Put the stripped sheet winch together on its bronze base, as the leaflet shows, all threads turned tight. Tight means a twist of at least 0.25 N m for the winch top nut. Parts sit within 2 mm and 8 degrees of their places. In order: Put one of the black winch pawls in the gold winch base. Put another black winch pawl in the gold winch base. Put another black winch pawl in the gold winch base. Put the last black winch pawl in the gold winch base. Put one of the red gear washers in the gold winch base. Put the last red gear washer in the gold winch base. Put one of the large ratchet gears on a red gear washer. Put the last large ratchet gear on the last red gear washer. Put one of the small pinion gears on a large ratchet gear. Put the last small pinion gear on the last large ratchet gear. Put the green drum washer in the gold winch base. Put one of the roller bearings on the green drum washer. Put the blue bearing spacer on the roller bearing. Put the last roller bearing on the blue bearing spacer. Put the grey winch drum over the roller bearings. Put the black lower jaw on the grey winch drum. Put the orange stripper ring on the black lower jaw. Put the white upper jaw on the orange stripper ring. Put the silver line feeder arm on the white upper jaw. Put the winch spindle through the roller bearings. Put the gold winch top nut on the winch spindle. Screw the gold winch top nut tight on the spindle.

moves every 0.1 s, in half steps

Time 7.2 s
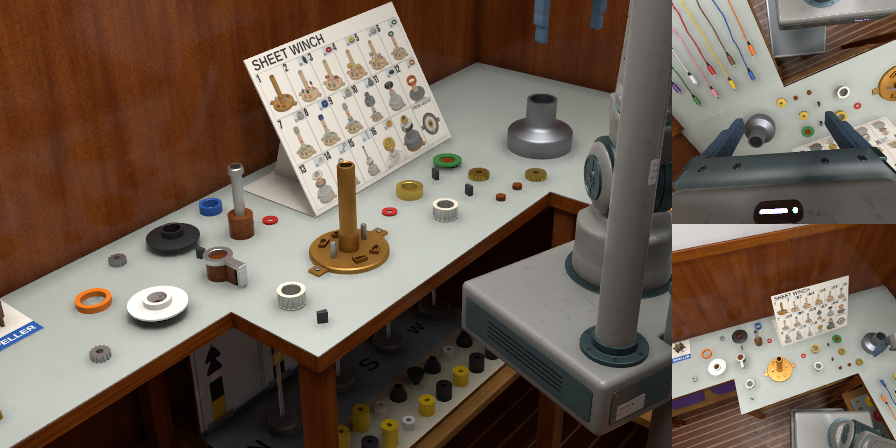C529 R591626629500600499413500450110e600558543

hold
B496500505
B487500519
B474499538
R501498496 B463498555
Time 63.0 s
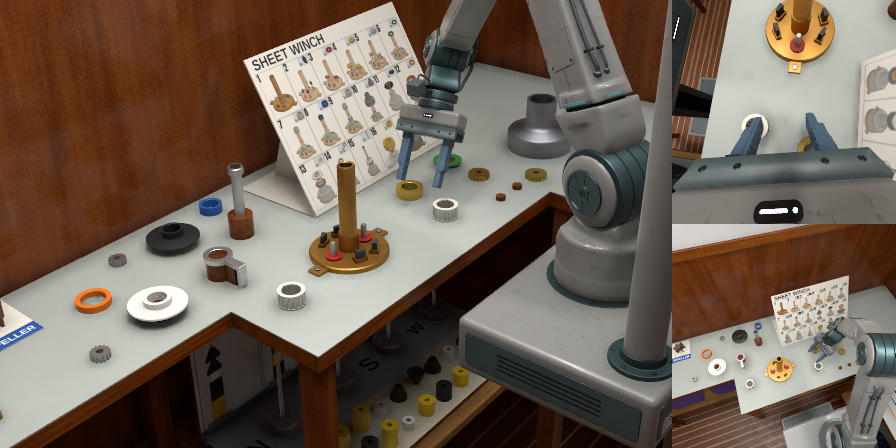C529 R530686621475587457413500550058e567571591

R580494579
R578496580
R578498580
R576502576
R569508566
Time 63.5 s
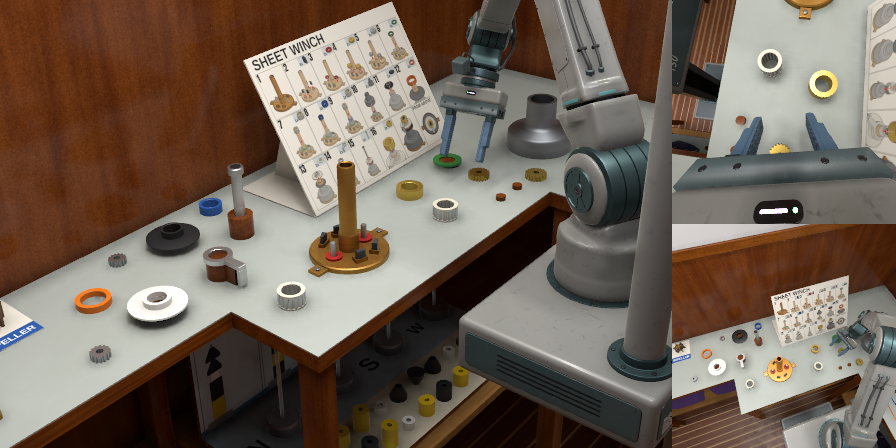C529 R551685642475587457413500550058e572576602

R555518554500500500500
R532528534
R516530516
R505520503
hold
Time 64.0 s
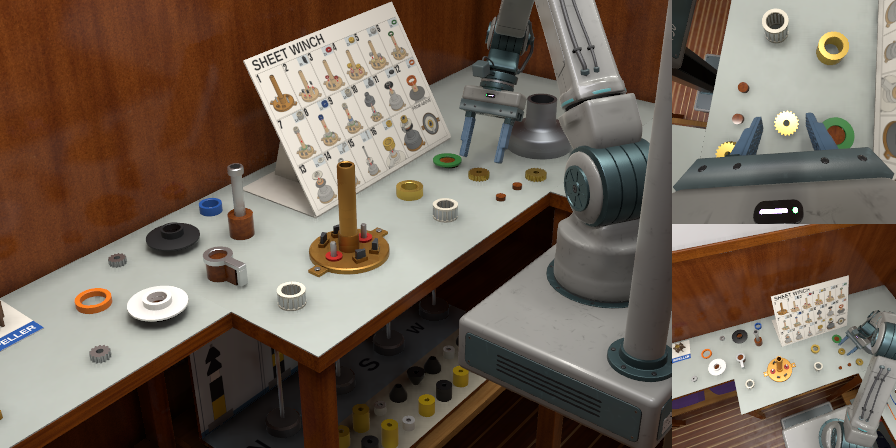C529 R559691650475587457413500550058e574582610

hold
hold
R496518499
R492534497
R492538497
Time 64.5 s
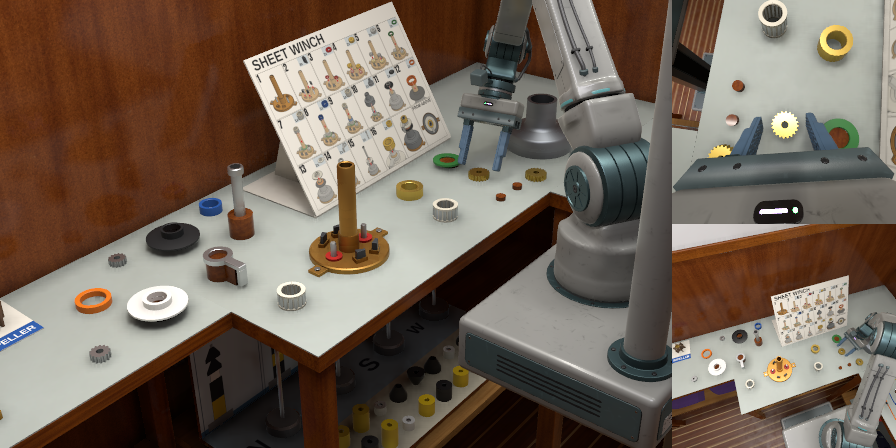C529 R558695650475587457413500550058e574583612

R498526499
R501514498
hold
hold
R500498500500500500475
hold
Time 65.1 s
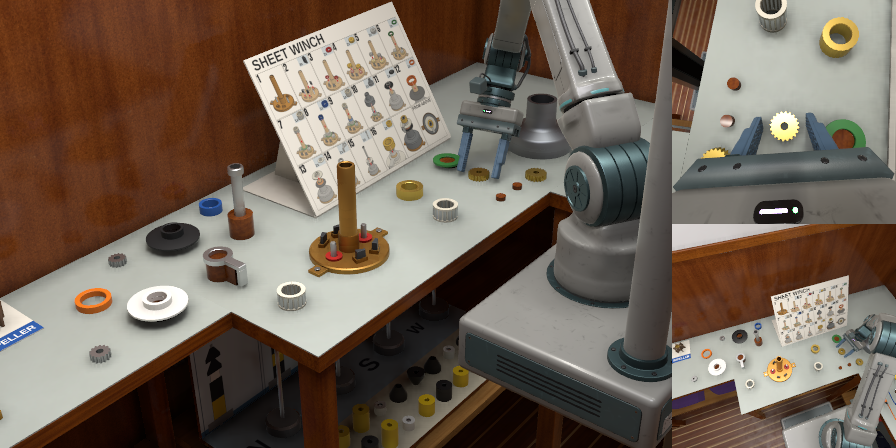C529 R558698649475587457413500550058e573585613

hold
R500500500500500500492
hold
hold
R495480497
R488462489
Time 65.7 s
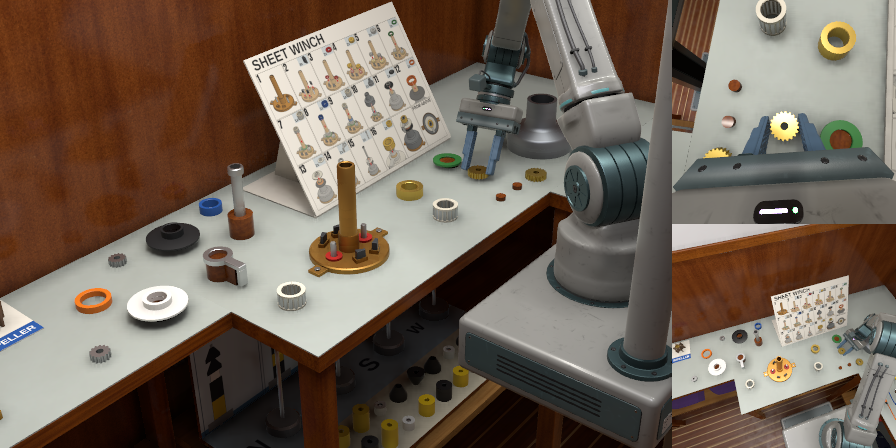C529 R557695649475587457413500550038e573584613

R471458471
R455464452
R441472438
R431478427
R427484423
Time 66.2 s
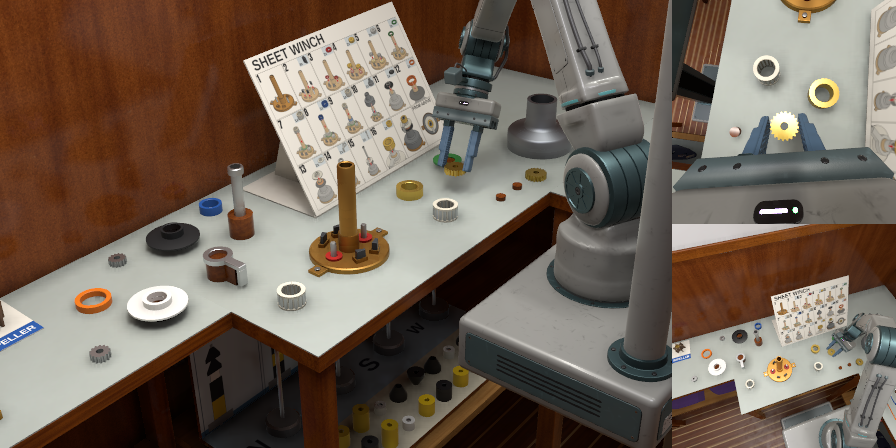C529 R543688634475587457413500550038e570576601

R425484422
R427486423
R427488423
R425488422
R425488422
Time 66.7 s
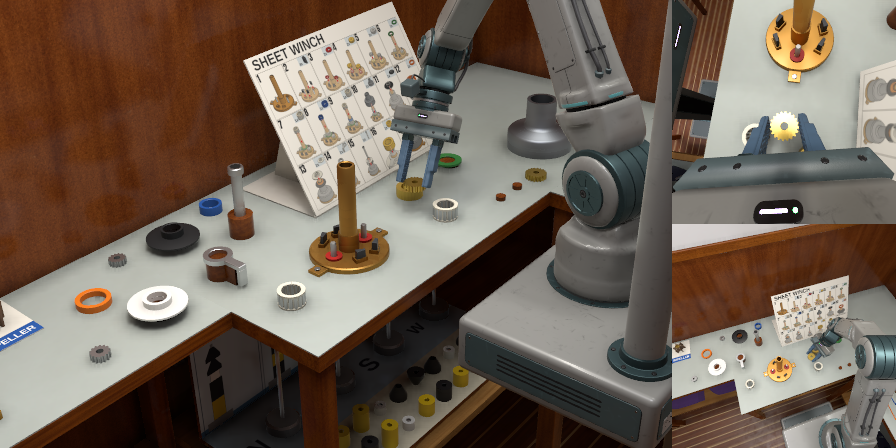C529 R523685613475587457413500549038e566570588

R427490423
R427494423
R430498428
R439504434
R455512452
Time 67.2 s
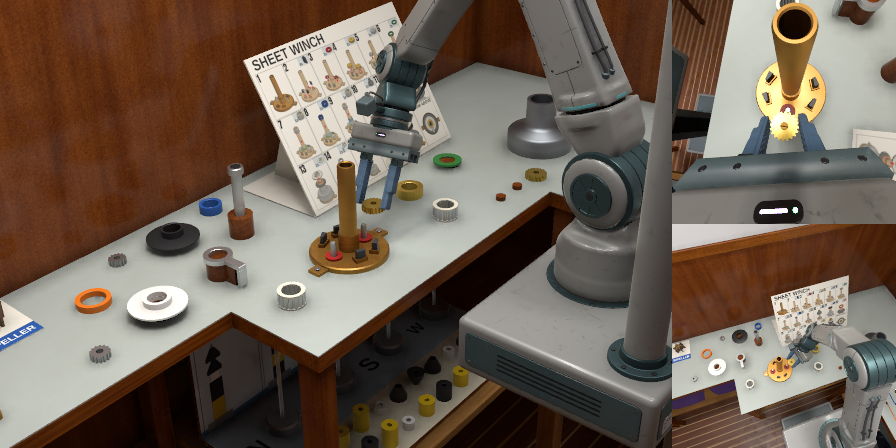C529 R505684594476587457413500549038e561568580

R471518471
R487512487
R498504496
hold
hold
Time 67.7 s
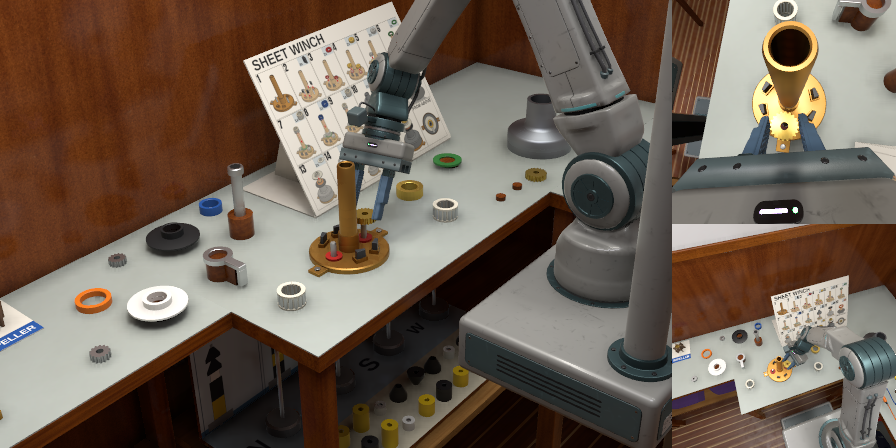C529 R503687592475587457413500549038e559569580

R497504498
R496508495
R497510498
R498512499
R500518500
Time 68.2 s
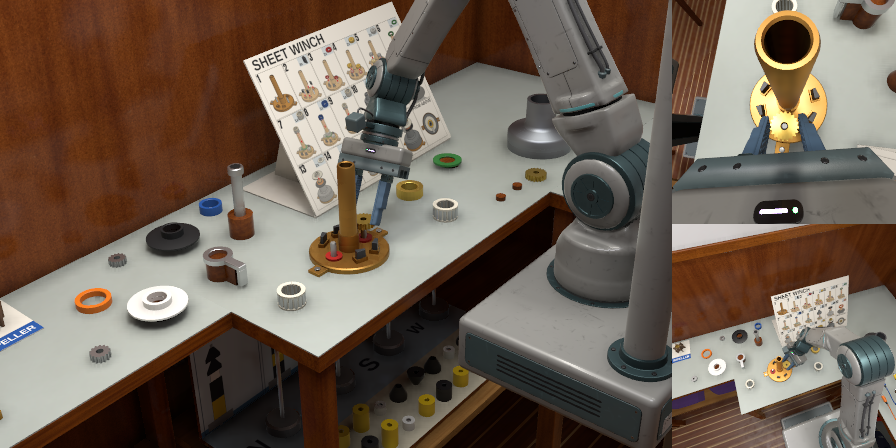C529 R502689591475587457413500549038e557569581

R501524498
R500526500
R500524500
R502516501
hold
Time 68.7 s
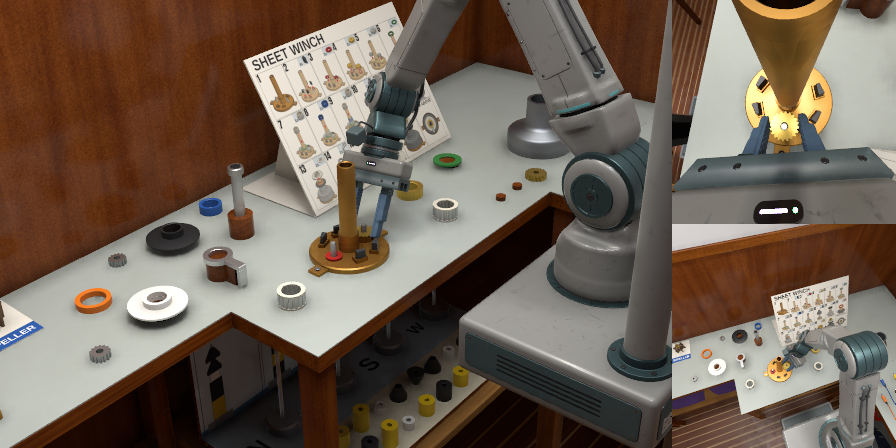C529 R502695591475587456413500549038e554572584

hold
R500502500500500500510
R500502500500500500509
hold
hold
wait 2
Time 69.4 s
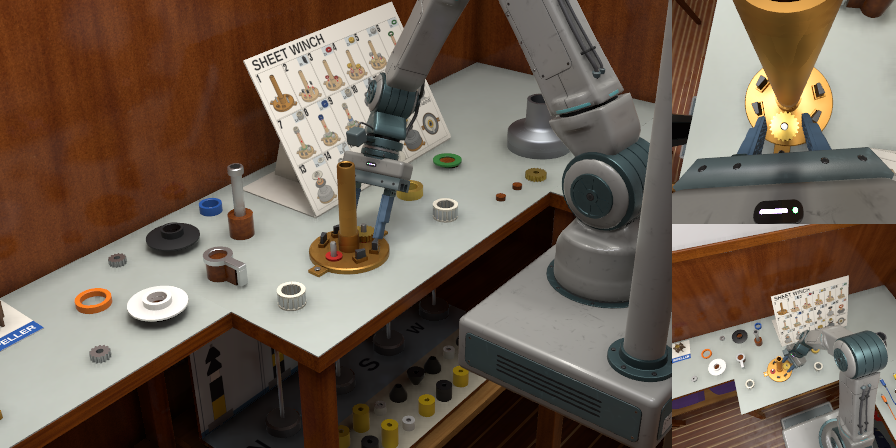C529 R502695591475587456413500549047e554572584

R509484511500498500500
R522468525500494500500
R543462539500482500500
R559468548500472500500
R569478552500466500500
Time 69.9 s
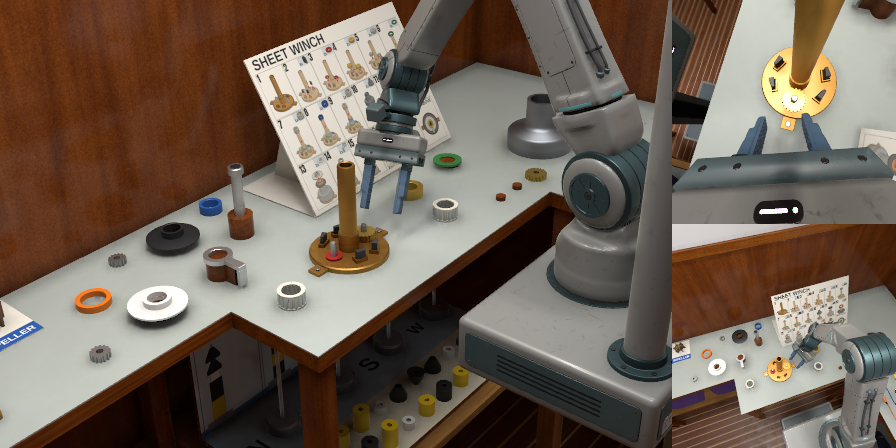C529 R512687600482587453407500536047e559570584

R572486547500462500503
R572492547500462500500
R570494546501462498500
R569496545501462498500
R569496545500460500504
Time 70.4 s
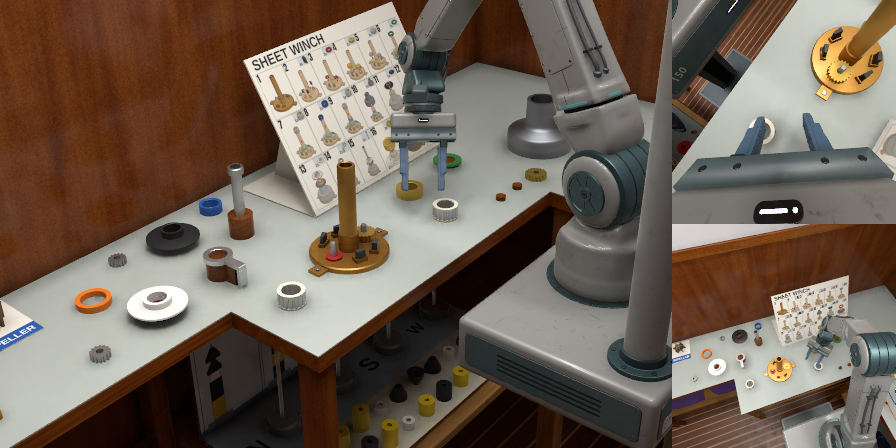C529 R531685612499587450400500502054e563571589

R570498543498460499500
R570498543501462498503
R568498542501462498500
R569498545500462500500
R569498545500462500500
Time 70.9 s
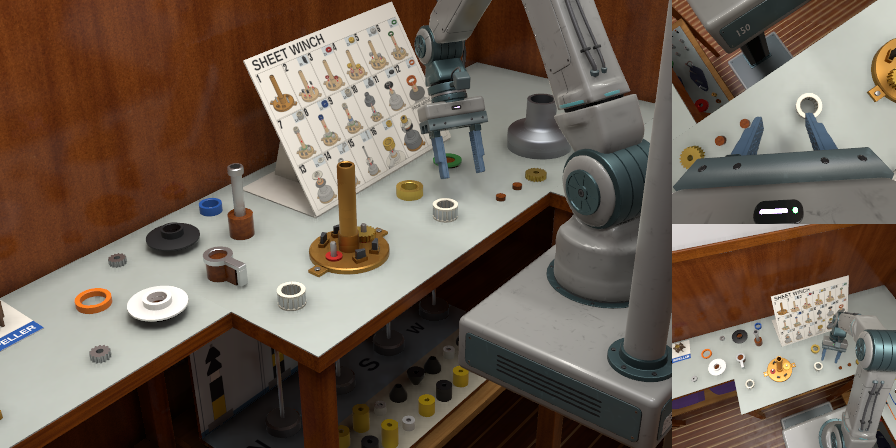C529 R550685624516587453406499467057e565573594

R569498545501462498500
R570498543501462498500
R570500543500462500500
R569500545500462500500
R569500545501462498500
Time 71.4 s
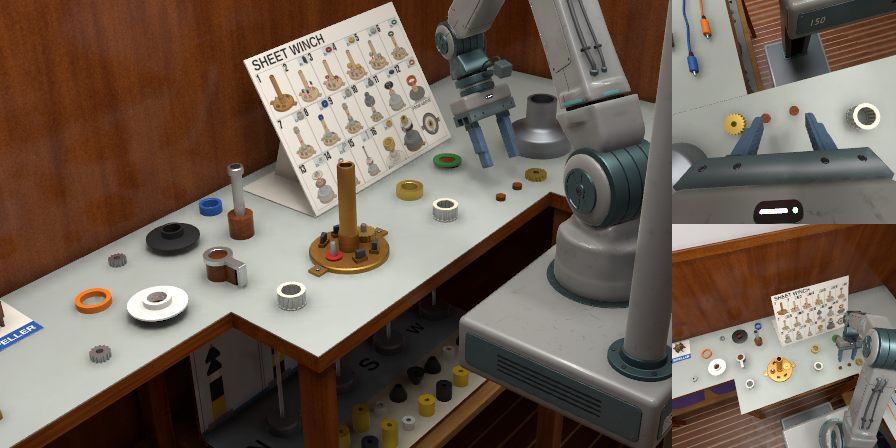C529 R568684636532587461423499436057e569574597

R567500543501462498500e522500510
R568504542500462500500
R568510542502464501500
R561520539503466499500
R541526525501476498500
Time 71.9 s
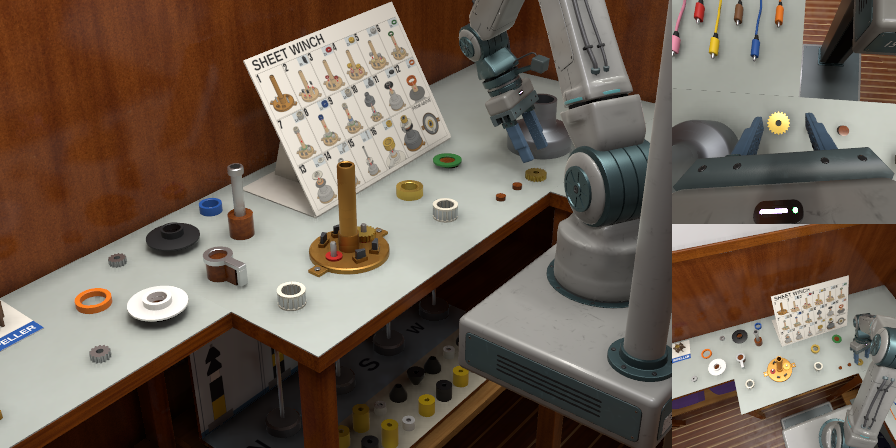C529 R585687646542587474448500415057e574575601

R521530515500488500500
R508520506500496500500
hold
hold
hold
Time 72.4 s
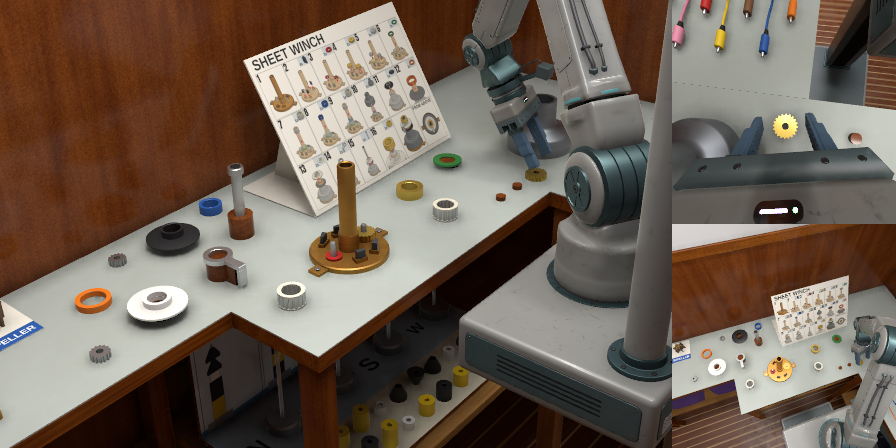C529 R587691647543587475450500413057e574576603

R497518501
R496534499
R497536501
R500526500
hold
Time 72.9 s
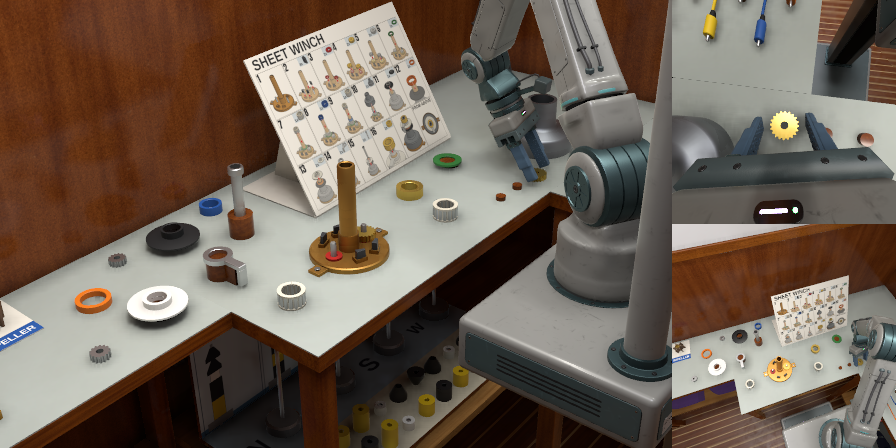C529 R587698648543587475450500413057e572580607

R498504499
hold
R500500500500500500476
hold
hold
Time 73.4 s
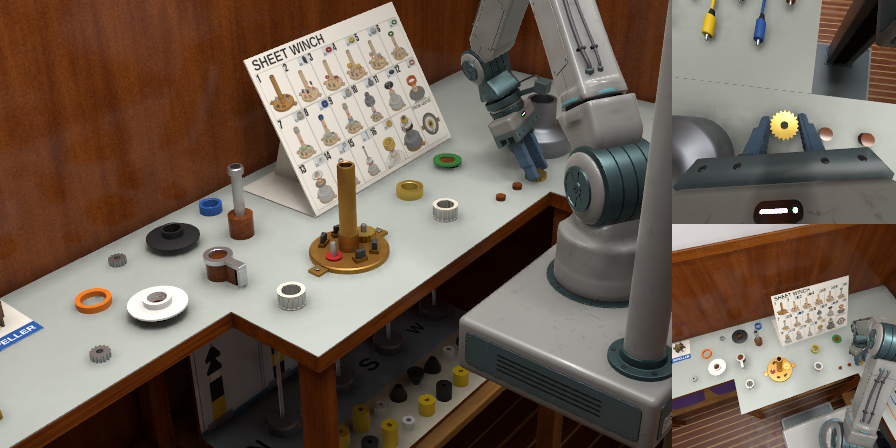C529 R587698648543587475450500413038e572580607

R500500500500500500493
hold
R500500500500500500492
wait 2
R496482492500496500500
R487462484500492500500
R470454462500482500500
R455458442500474500500
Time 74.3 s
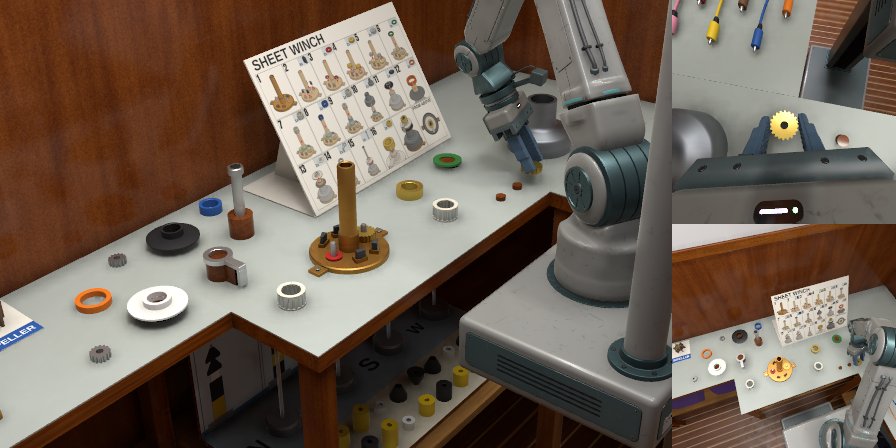C529 R582691642545587479459500409038e572575601

R445466428500468500500
R441470423500464500500
R439476422500462500500
R438478421500464500500
R438478421498464499500
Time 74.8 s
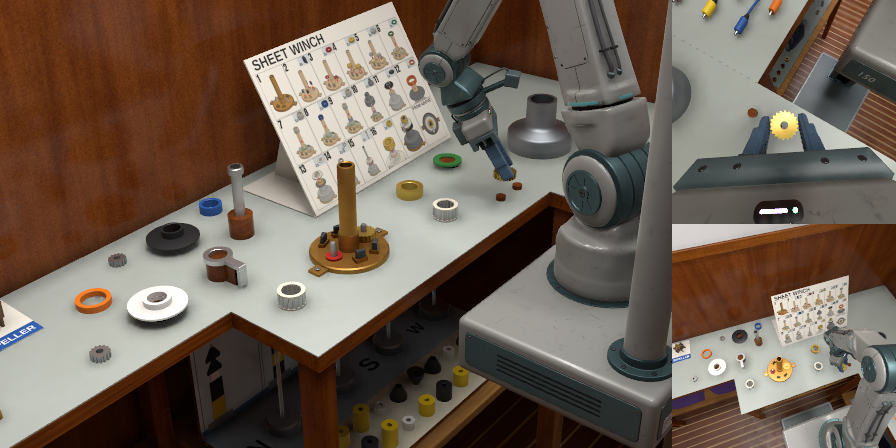C529 R566684622550587496491501400038e570566582

R438480421498464499500
R438482424500464500500
R438482424500464500500
R437482423499464502500
R437482423497464501500
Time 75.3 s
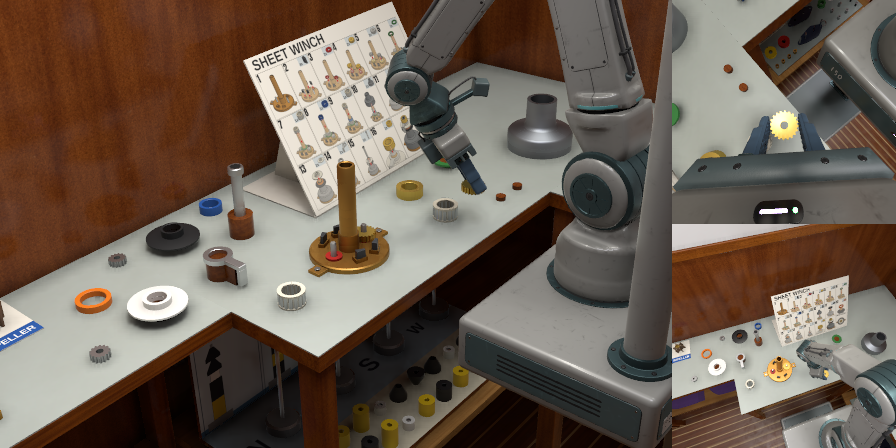C529 R550679601548587513525501403038e570561567

R435484424498464499500
R431486427500464500500
R430488428499464502500
R428490432497464501500
R423494435498464499500
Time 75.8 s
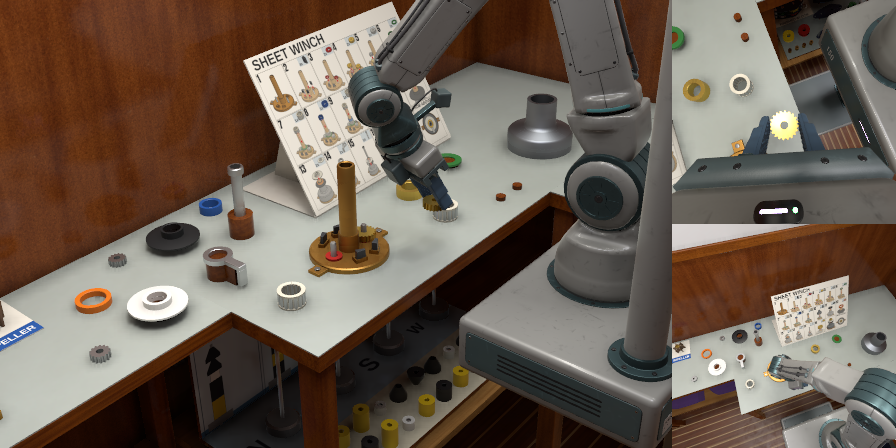C529 R533676584542587526553500415038e567561560

R416498442500464500500
R409504452500464500500
R403510465499464502500
R398518483499466502500
R396524499499470502500
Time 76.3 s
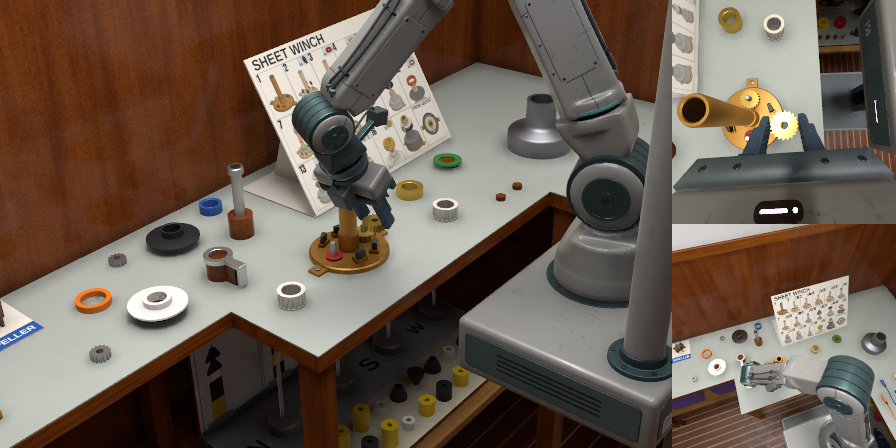C529 R506678573531587539579500439038e552566561

R405532515499474502500
R418536524502480501500
R448534527502486501500
R474530524
R493516514499496502500
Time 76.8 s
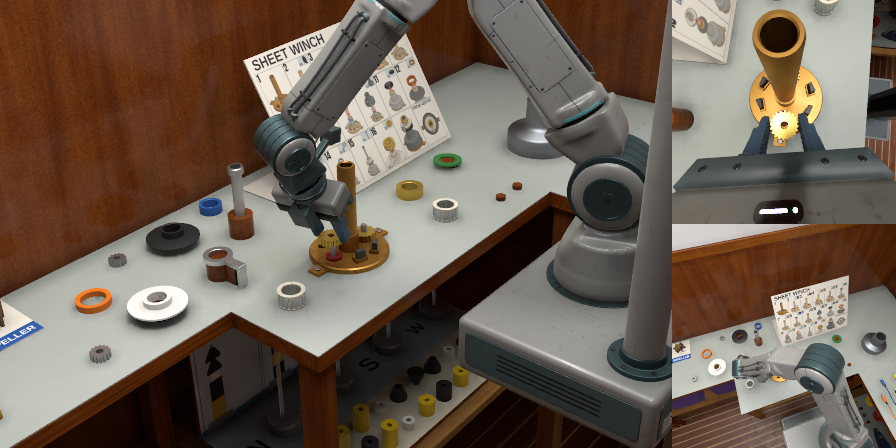C529 R490687578525586543587500450038e538575566

hold
hold
R502500501
hold
R501502506
R503502509
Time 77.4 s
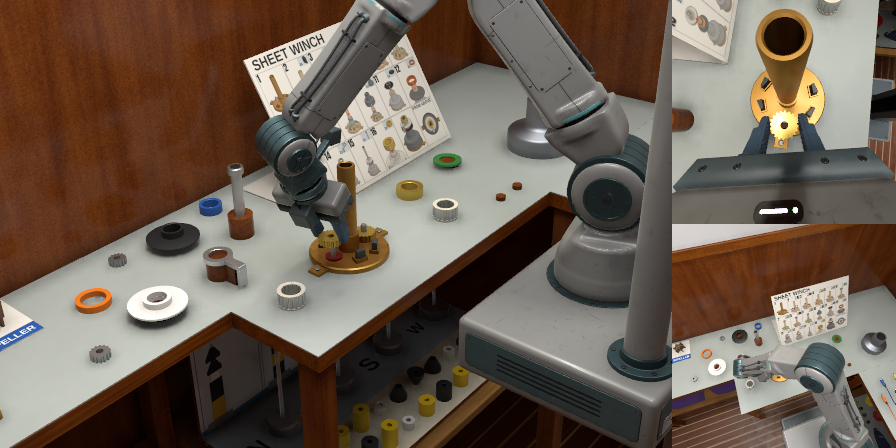C529 R490687579525587543587500451038e538575567

R505502511
R505502511
R504506508e498504511
R503512502
R501518498
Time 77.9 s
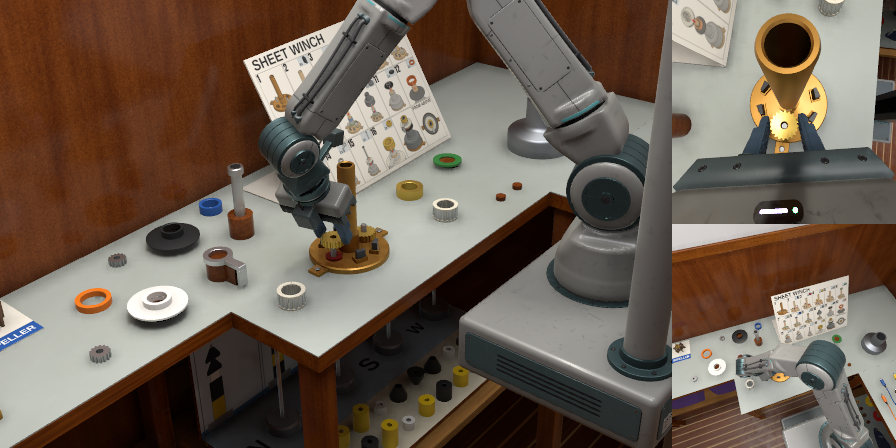C529 R491689581525587543587500451038e538576568

R501524498
R500528500
R500524500
R500514500
hold
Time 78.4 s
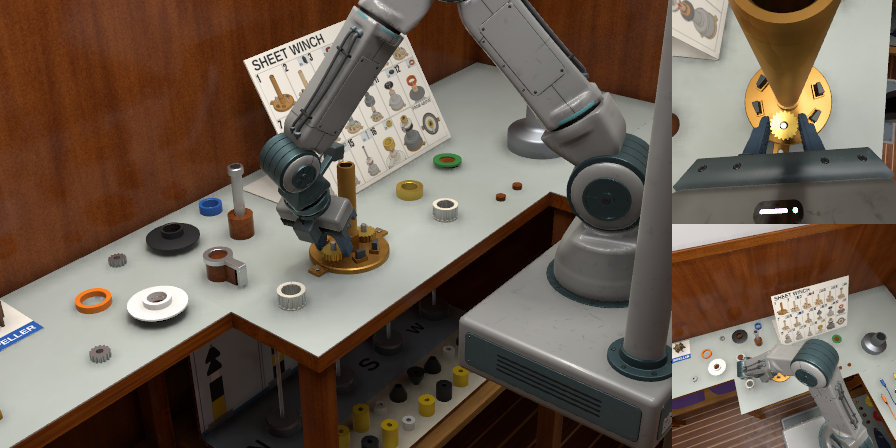C529 R491694581525587544587500451038e534579569

hold
hold
R502502501500502500510
R502502501500500500509
R500500500500500500500
hold
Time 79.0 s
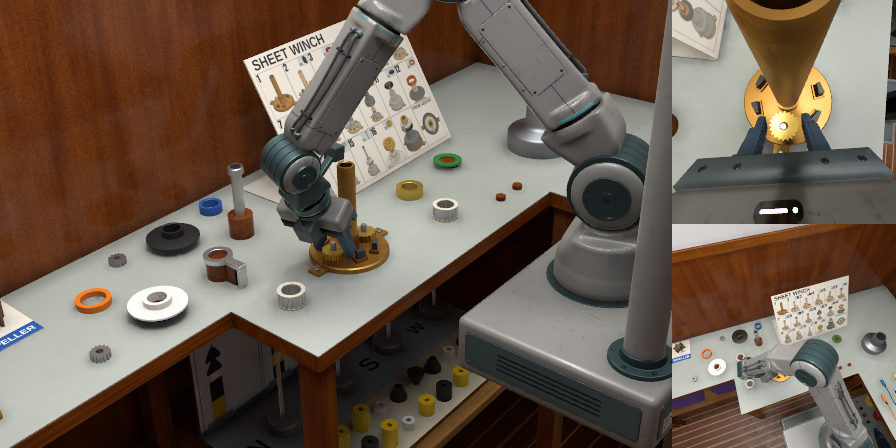C529 R491695581525587543587500451047e534579569

hold
hold
R490484493500498500500
R476468486500494500500
R451462486500488500500
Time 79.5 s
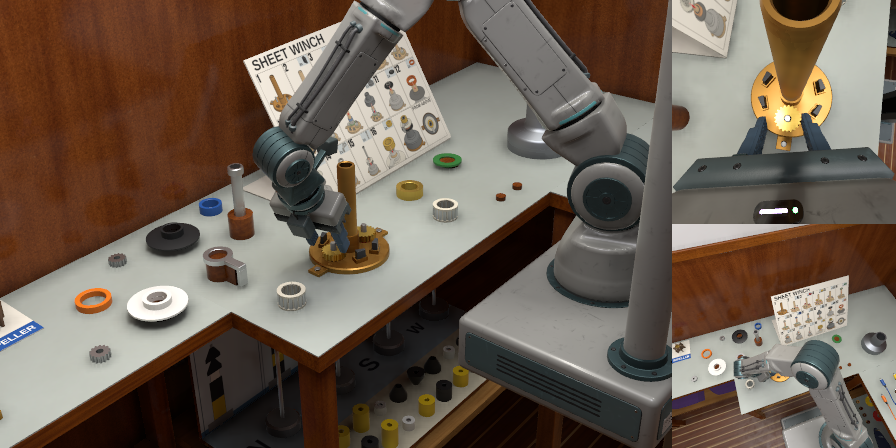C529 R488690579524587544588500453047e535578568

R428466492500480500500
R406476499500470500500
R395484505502464501500
R390490509502462501500
R388492511499462502500
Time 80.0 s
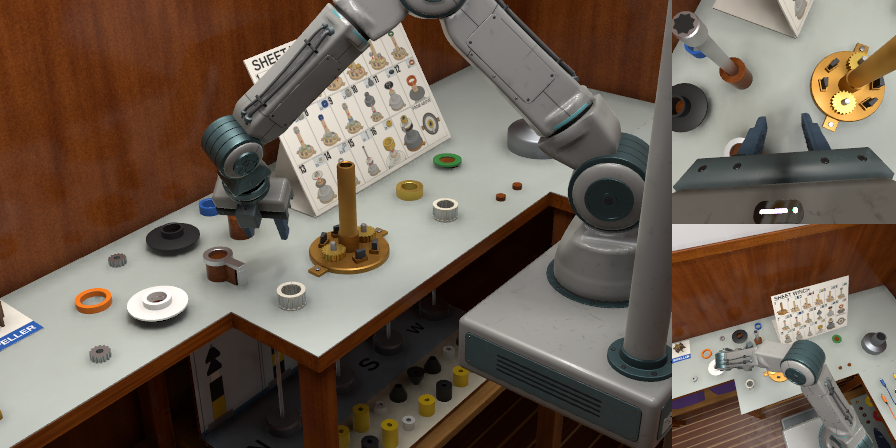C529 R464685579512586549597500477047e527584568

R388494511499462502500
R390496512501462503500
R390498512501462503500
R391498515501462503500
R389498517502462501500
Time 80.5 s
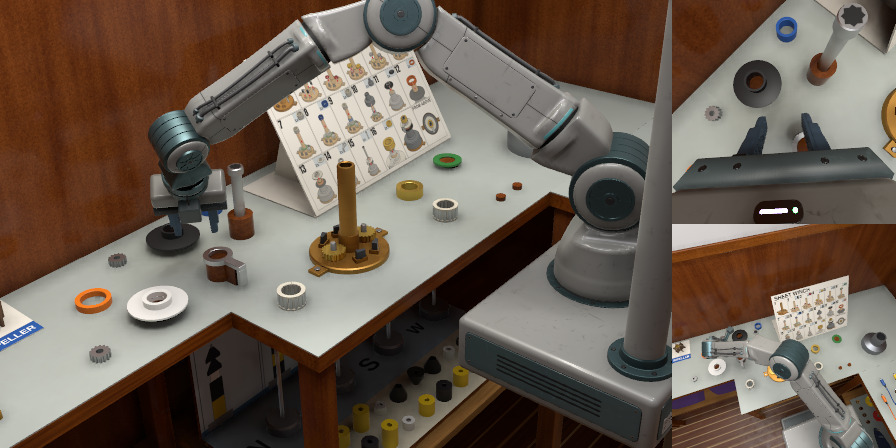C529 R435684583495587549599500511047e516596569

R389500514502462501500
R389502514501462503500
R392504513501462503500
R402512513501466503500
R418522510501472503500
